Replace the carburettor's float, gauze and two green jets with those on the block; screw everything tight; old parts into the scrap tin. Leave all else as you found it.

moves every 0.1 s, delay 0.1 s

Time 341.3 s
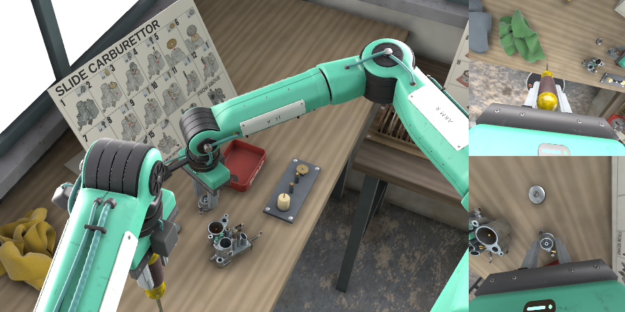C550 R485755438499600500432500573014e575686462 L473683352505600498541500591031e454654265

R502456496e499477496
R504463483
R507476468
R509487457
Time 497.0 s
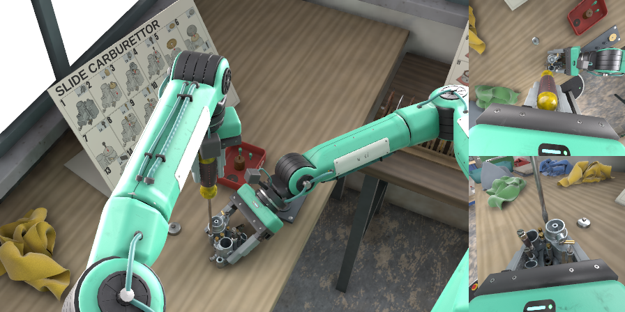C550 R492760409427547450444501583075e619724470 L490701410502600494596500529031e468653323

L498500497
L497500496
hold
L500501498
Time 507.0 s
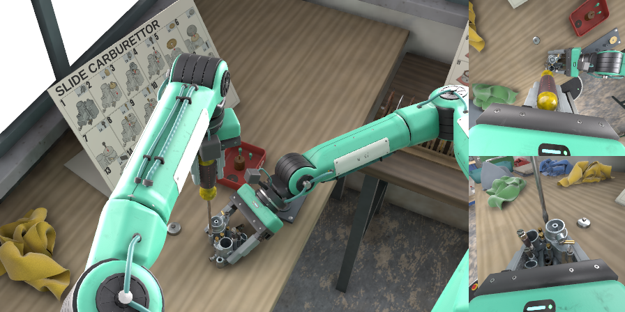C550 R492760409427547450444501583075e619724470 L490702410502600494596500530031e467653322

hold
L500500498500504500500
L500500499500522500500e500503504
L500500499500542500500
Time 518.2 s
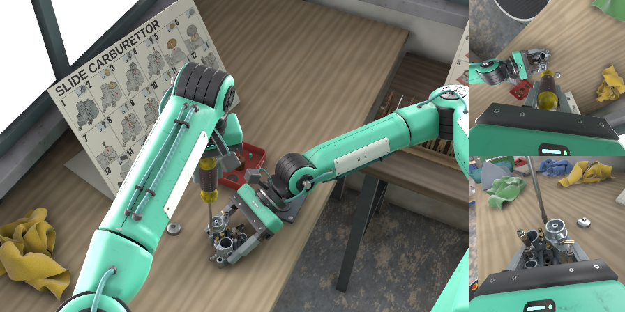C550 R492760409427546450444501583075e619724470 L489701410498600506404500471031e460669322

L500497498500457500500e504490501
L500499498500449500500
L500498498500448501500e506489503
L500498498500448501500
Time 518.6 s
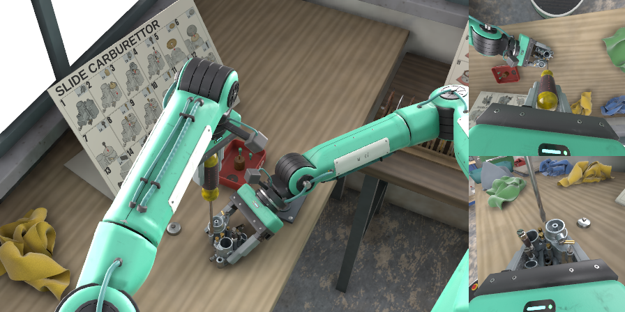C550 R492760409427547450444501583075e619724470 L489701410494600503446500416031e462665322

L500498498501447500500e506490503
L500499498501447500500
L500499498500448500500e506491503
L501499498500448500500
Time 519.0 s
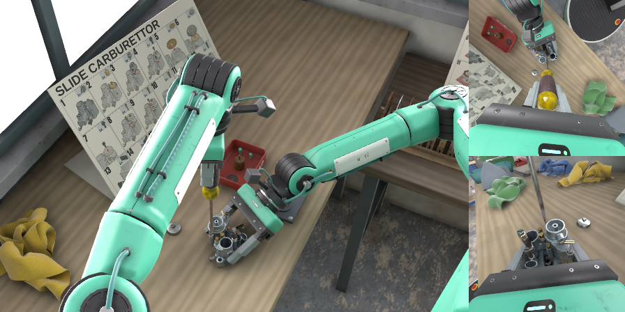C550 R492760409427546450444501583075e619724470 L489701410494600499521500402031e464660323

L501499497500447500500e506491503
L501500497500448500500
L500499498501448500500
L501500499501447500500e504492500
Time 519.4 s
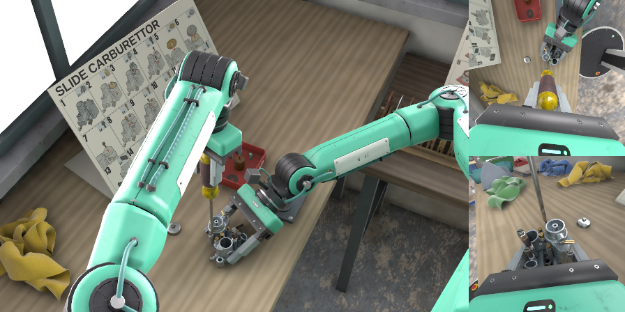C550 R492760409427547450444501583075e619724470 L490701410496600495584500446031e466657324

L501500498500447500500
L501499498500448500500
L501500499500452500500e503493498
L501500499500469500500
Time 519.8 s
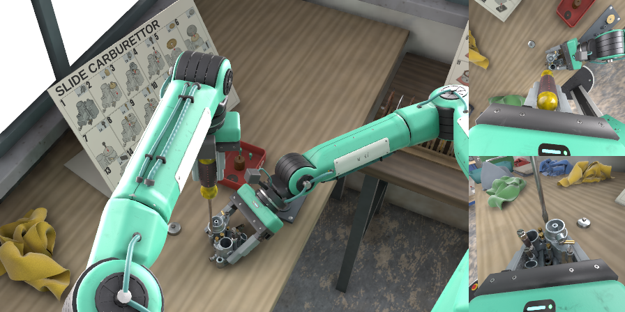C550 R492760409427547450444501583075e619724470 L490701410502600494598500520031e468653323

L501500498
L500500497
L498500497501500500500
L498500497
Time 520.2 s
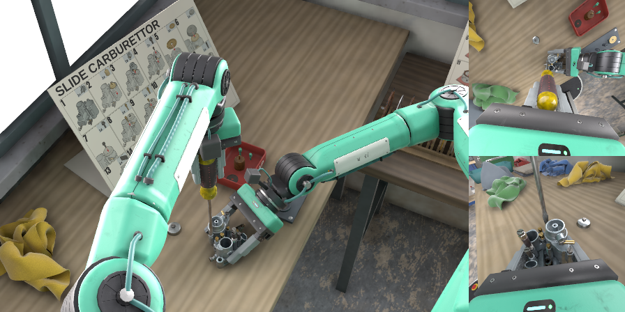C550 R492760409427547450444501583075e619724470 L490701410503600494596499530031e467652322

L498500497
L499501498
L501502499
hold
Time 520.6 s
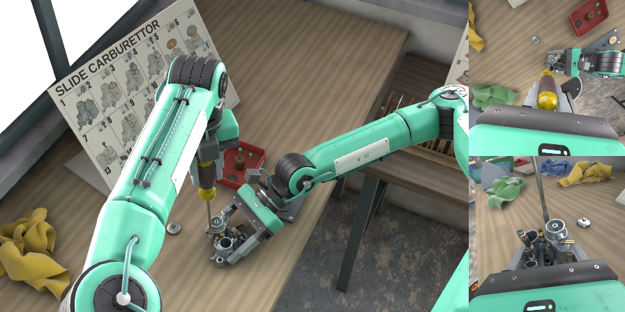C550 R492760409427546450444501583075e619724470 L489702409502600495596499530031e467653322

hold
hold
L500500499500522500500
L500500499499545500500e499510506
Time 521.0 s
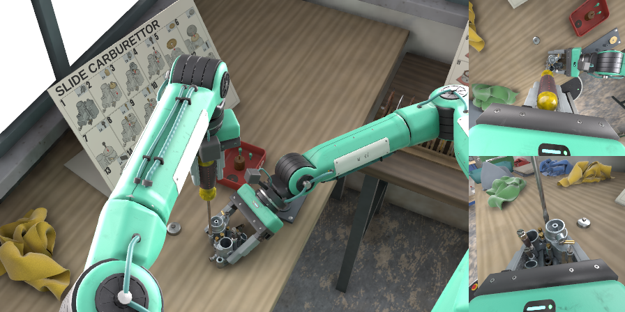C550 R492760409427547450444501583075e619724470 L490702410501600494598500517031e467654322

L500500499499554500500
L500500499500554500500e497511504
L500500499500554500500
L500500499500554499500e495511502
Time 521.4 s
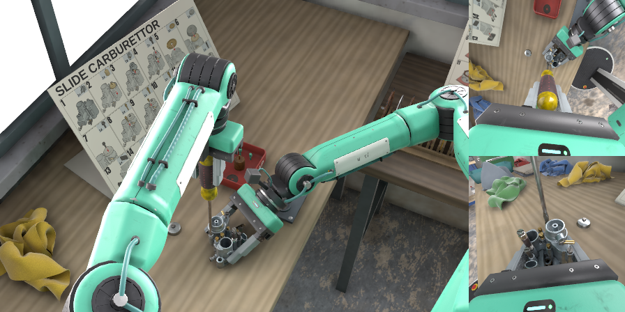C550 R492760409427547450444501583075e619724470 L489702410495600495581501441031e466657324

L500500499500554499500
L501500499500553499500e495510500
L501500499499553499500
L501500499499554499500
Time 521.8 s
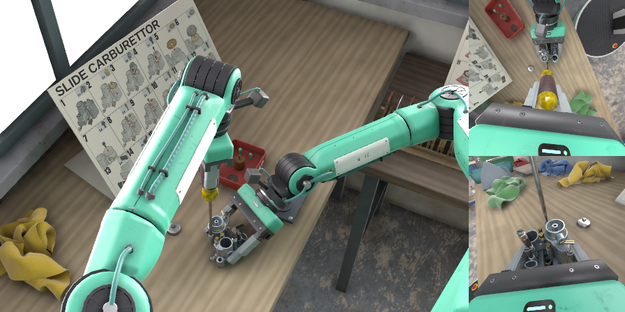C550 R492760409427546450444501583075e619724470 L489702410492600500513501401031e464661323

L501500499499554499500e494512499
L501500498499553499500
L502500498499554499500
L501500498499554499500e495513500
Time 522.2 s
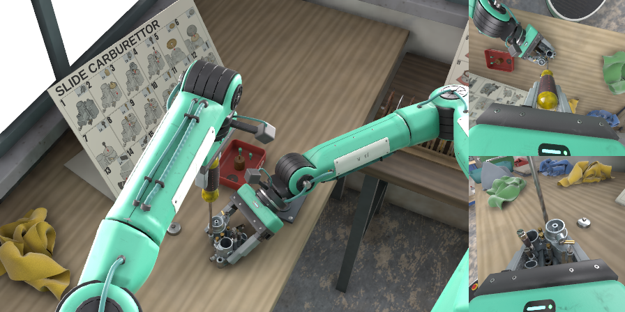C550 R492760409427547450444501583075e619724470 L490702410494600505437500422031e461666322

L500500499499553499500
L501499498499549500500
L501496498499528500500
L500493498499501500500e502496500
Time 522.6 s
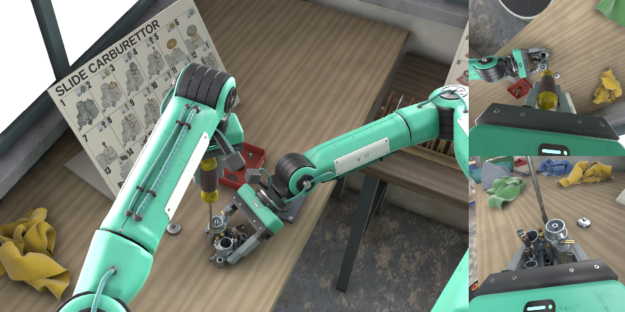C550 R492760409427547450444501583075e619724470 L490702410498600507403500475031e459670322

L500494498500475500500e504489501
L500496499500456501500e505489501
L500499498500449500500e505490503
L500499498501448500500
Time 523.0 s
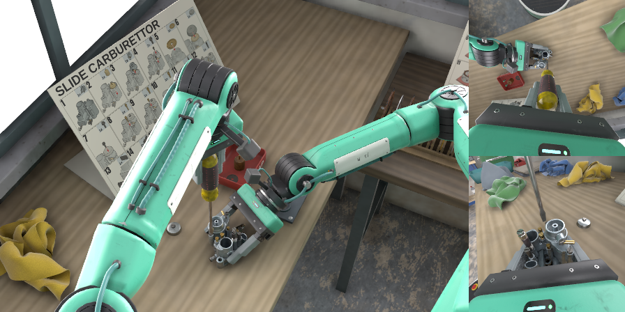C550 R492760409427546450444501583075e619724470 L489701410495600505430500428031e461665322

L500498498501448500500
L500498498500447500500e507490504
L500499498500447500500
L500499497500448500500e506490503
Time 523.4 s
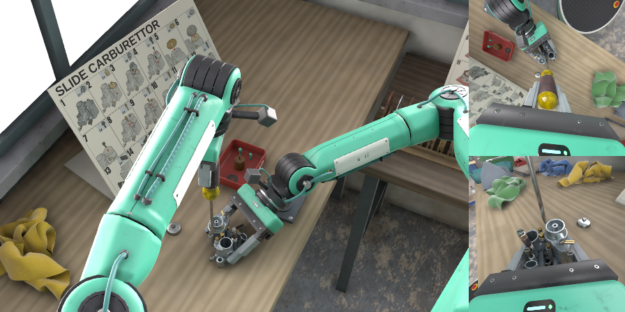C550 R492760409427547450444501583075e619724470 L489701410493600500502500400031e463661323

L500499497500448500500
L501499498500447500500
L501500498500448500500e506492502
L501500498500448501500
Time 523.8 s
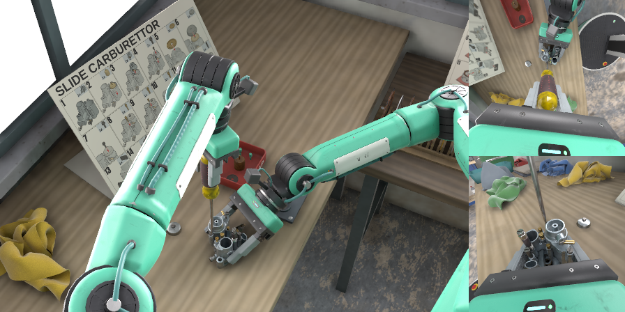C550 R492760409427546450444501583075e619724470 L490701410496600495572500431031e466657324

L501499498501447501500
L501499498501448500500e503493499
L501499498501448499500
L501500499501451500500e503492497
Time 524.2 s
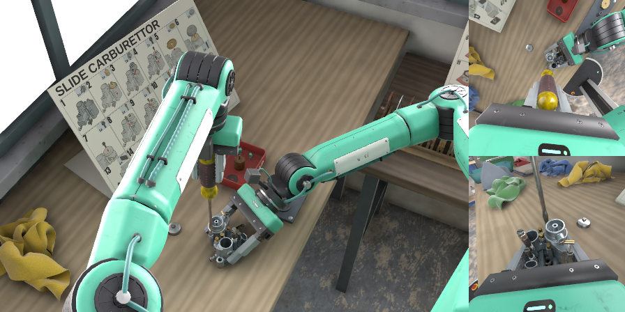C550 R492760409427547450444501583075e619724470 L490701410500600494600500502031e467654323

L501501499500469500500
L501500498500489500500
L500500498
L498500497
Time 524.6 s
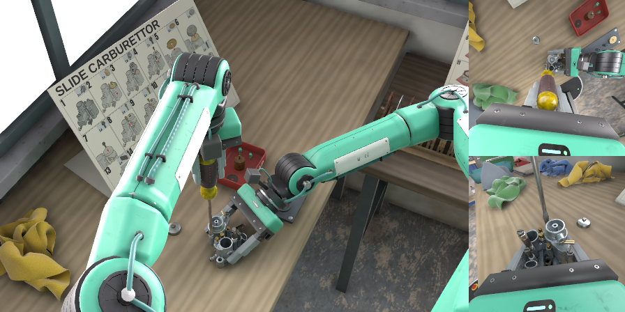C550 R492760409427547450444501583075e619724470 L490702410502600494596500529031e468652322

L498500496
L498500496
L499501498
L501501499
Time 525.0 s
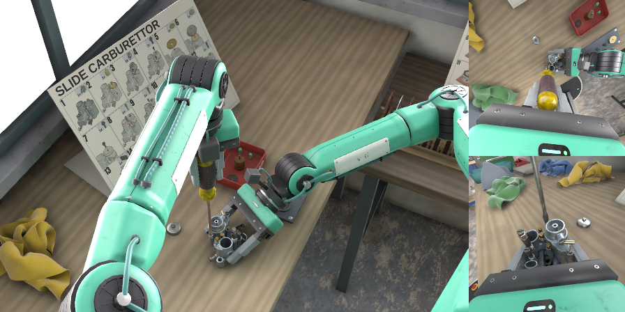C550 R492760409427547450444501583075e619724470 L489702409503600495596499529031e467653321

hold
L501500499
hold
hold
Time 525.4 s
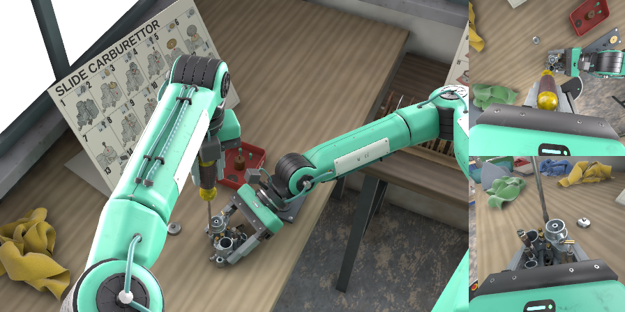C550 R492760409427546450444501583075e619724470 L490702410502600494596500529031e467653322

L500500498500522500500
L500500498500544500500e498509505
L500500499500553500500
L500500499500554500500e497510505
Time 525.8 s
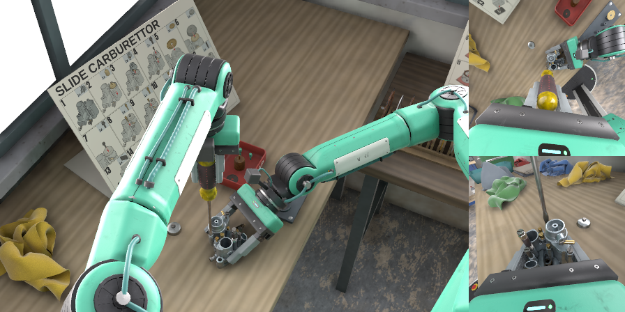C550 R492760409427546450444501583075e619724470 L490702409498600494597501478031e467655323

L500500499500554499500
L500500499500554499500
L500500499500554499500e495511501
L500500499499554499500
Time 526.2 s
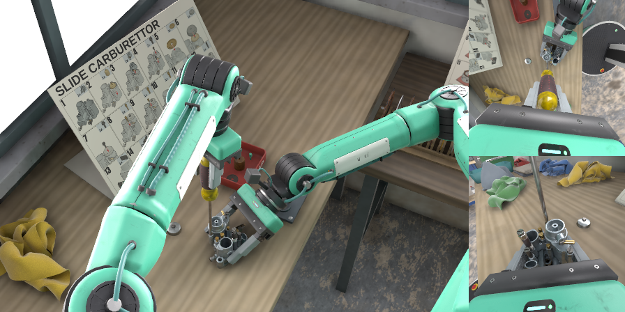C550 R492760409427547450444501583075e619724470 L489702410493600497551501414031e465659323

L501500499499554499500
L501500499499553499500e495511500
L501500499499554499500
L501500499499554499500
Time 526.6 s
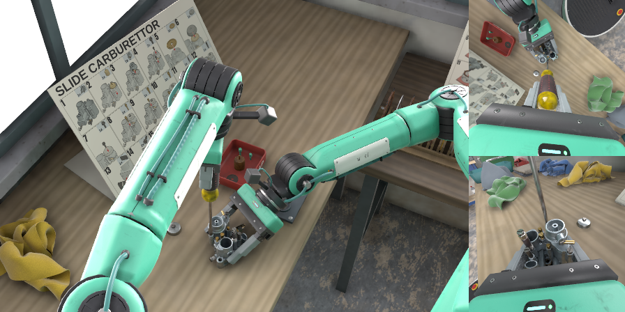C550 R492760409427547450444501583075e619724470 L489702410492600503473501404031e462664322

L501500499499553499500e495512500
L502500498499553499500
L502500498499554499500
L501499498498550499500e497511501
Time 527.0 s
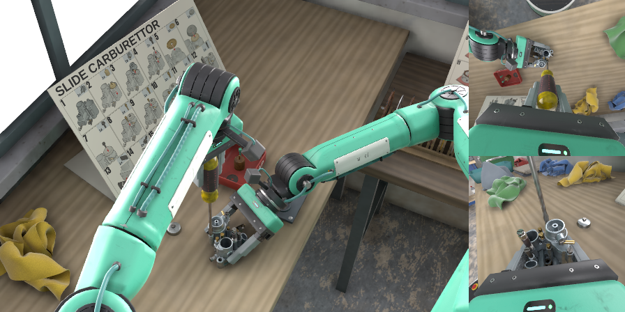C550 R492760409427547450444501583075e619724470 L489702411496600508412500453031e460669322

L501496498498527499500
L501493498499500500500
L500494498500475501500
L500497498500457500500e504491501
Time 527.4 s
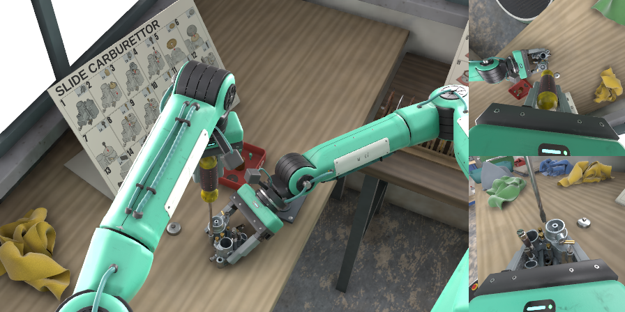C550 R492760409427547450444501583075e619724470 L490701410497600506409500460031e460668322

L499499498500449500500
L500498498501448500500e506488503
L500498498501448501500
L500498498500447501500
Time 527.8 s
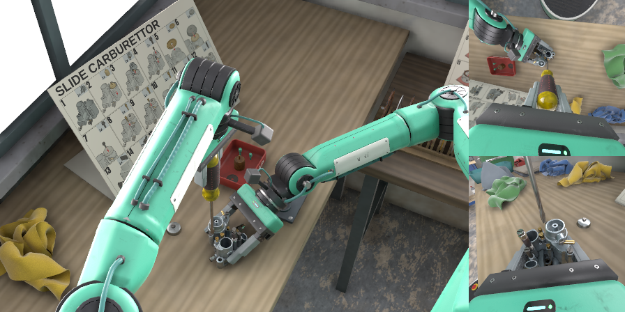C550 R492760409427547450444501583075e619724470 L489701410493600503463500407031e462663322

L500499498500447500500e506491504
L500499498501448500500
L501499497501448500500e505492502
L501500497500447500500
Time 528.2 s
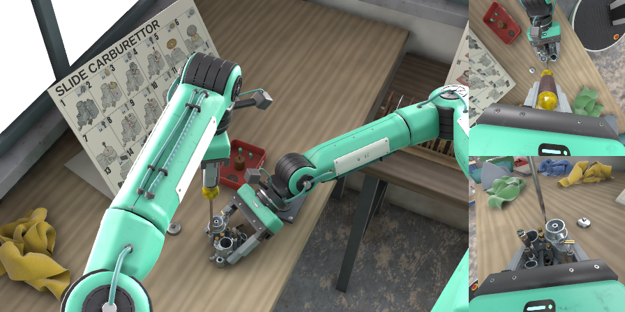C550 R492760409427547450444501583075e619724470 L489701410493600498540501408031e465659323

L501499498500447500500e506492502
L501499498501448500500
L501499498501448500500e504492500
L501500498500448500500
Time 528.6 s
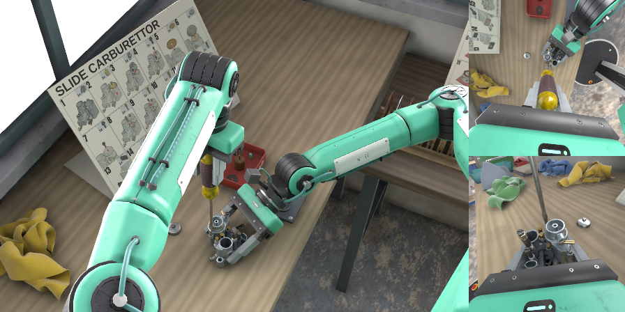C550 R492760409427547450444501583075e619724470 L490701410497600494593500464031e467655323

L501500498500448500500e504492499
L501500499501451500500
L501499499501469500500
L500500498
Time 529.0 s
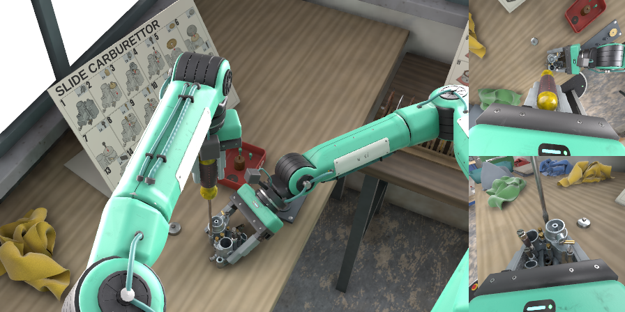C550 R492760409427547450444501583075e619724470 L490702410502600494596500528031e468652322

L499500498500498500500
L499500497
L498500496
hold
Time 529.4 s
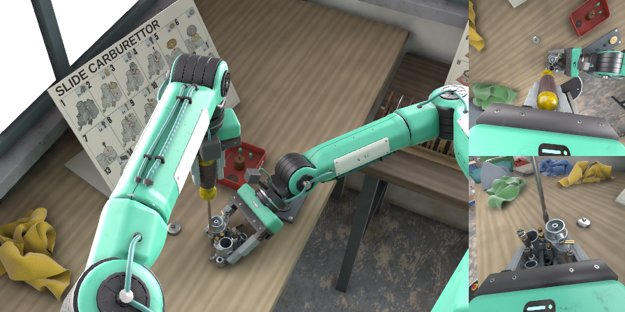C550 R492760409427547450444501583075e619724470 L490702409502600494595500530031e467653322

L499500498
L501501499
hold
hold
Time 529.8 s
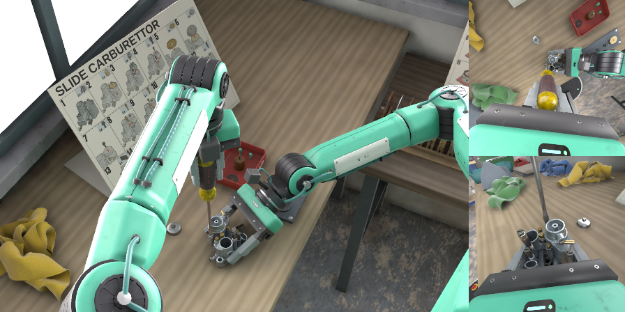C550 R492760409427547450444501583075e619724470 L490702409502600494595500530031e467653322

hold
L500500499500523500500e500504504
L500500499500545500500
L500500499500553500500e498510507
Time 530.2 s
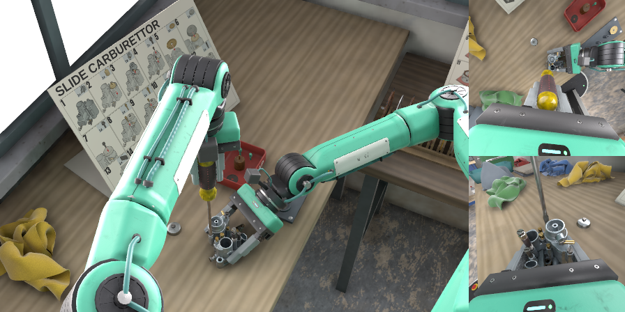C550 R492760409427547450444501583075e619724470 L490702409500600494600500498031e467654323

L500500499500554500500
L500500499500554500500
L500500499499554499500e495512501
L500500499499554499500
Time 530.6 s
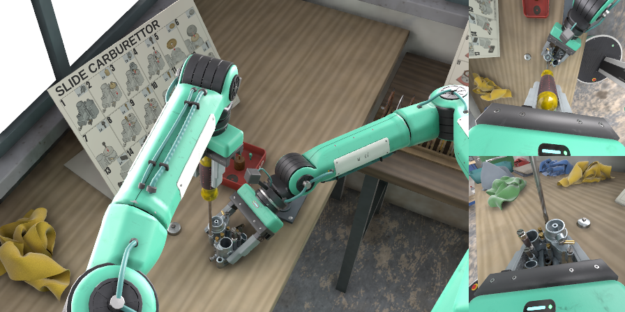C550 R492760409427547450444501583075e619724470 L489702410494600496567501426031e465658323

L501500499499553499500e495511500
L501500499499553499500
L501500499499554499500e494512499
L501500499499554499500
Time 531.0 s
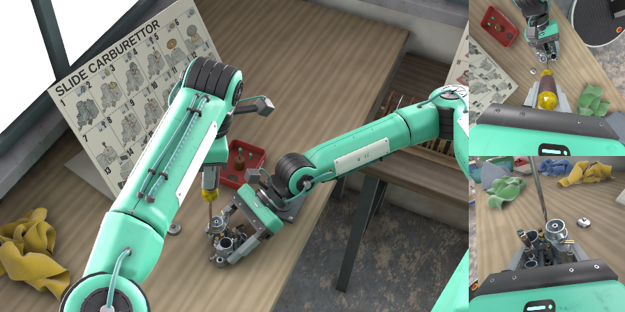C550 R492760409427547450444501583075e619724470 L489702410492600501493501400031e463662323

L501500499499554499500e495512500
L501500498499554499500
L501500498499553499500e495512499
L501500498498553499500
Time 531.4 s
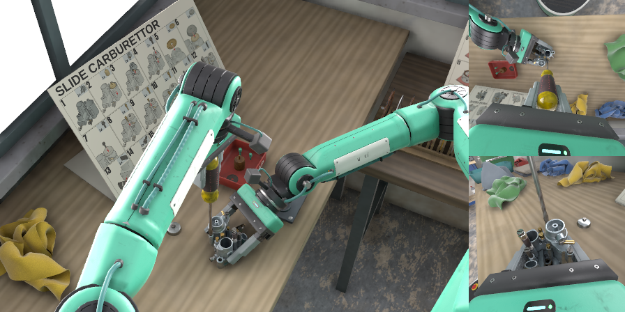C550 R492760409427547450444501583075e619724470 L489702410495600507423500436031e460667321

L502499498498549499500
L501496498499528500500
L500494498499501500500e502496502
L500494498499475500500e504490501
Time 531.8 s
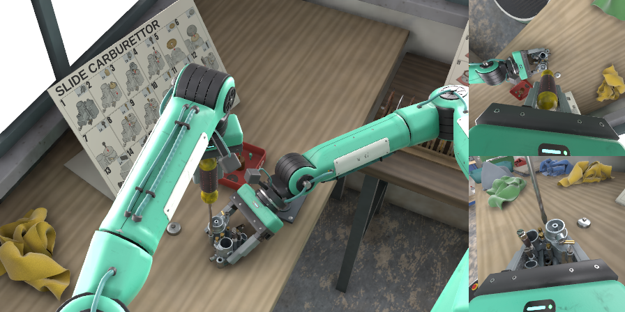C550 R492760409427547450444501583075e619724470 L490701410498600507404500472031e460669322

L500496499500456500500e505489502
L500498499501449501500e505490502
L500498498500448501500
L500499497500448500500e506491504
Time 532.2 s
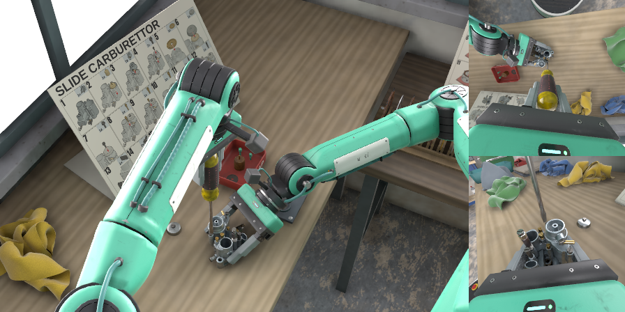C550 R492760409427547450444501583075e619724470 L490701410494600504445500416031e462665322

L499499497501447500500
L500498497501447500500e506490502
L501499498500448500500
L501499498500448500500e506491504
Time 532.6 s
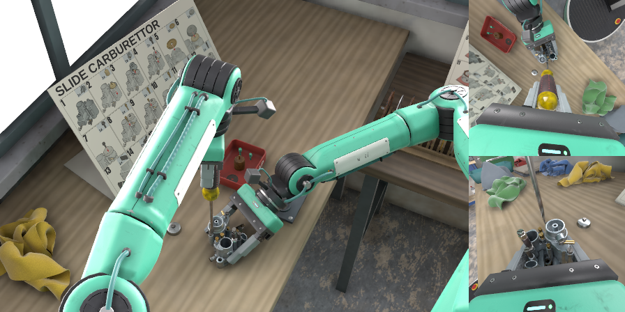C550 R492760409427547450444501583075e619724470 L489701410493600499521500402031e464660323

L501500498500448500500
L500499498501447500500e505492502
L501500498501447500500
L501499498501448500500e504493500
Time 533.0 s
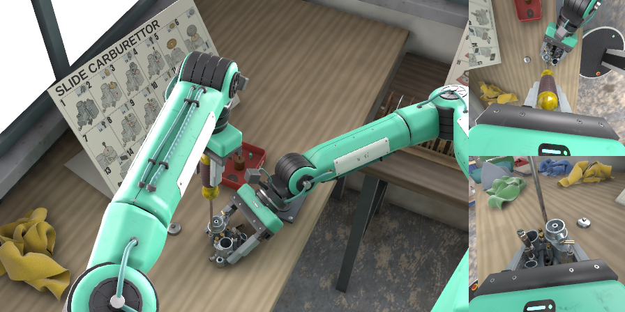C550 R492760409427547450444501583075e619724470 L490701410496600495584500446031e466656323

L501500498500448500500
L501499498500448500500e504492499
L502500499500451500500
L501500499501469500500
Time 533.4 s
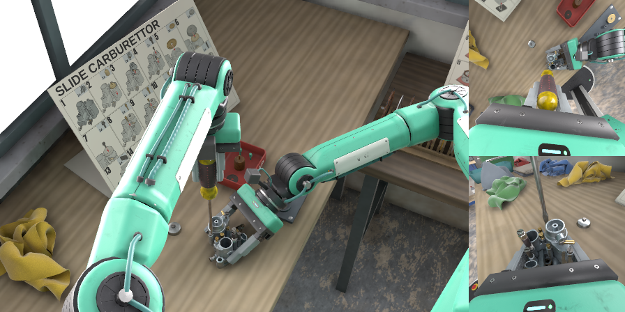C550 R492760409427547450444501583075e619724470 L490702410501600493598500520031e468653323

hold
L499500497
L499500497500500500500
L498500496
